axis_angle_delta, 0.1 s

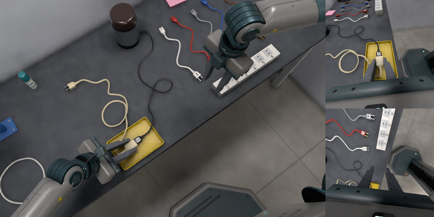R 502 -189 163, -2 15 -99, -100 -6 1, 44. L 519 124 23, 5 -68 -73, -100 -7 -1, 27. Camera 292 141 944, 28 -19 -94, -58 -82 -1

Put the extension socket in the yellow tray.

right position: 0.0 0.0 0.0
left position: 0.0 0.0 -0.1; rotation: 0.90 0.21 -0.37 0.1; gripper: 0.0
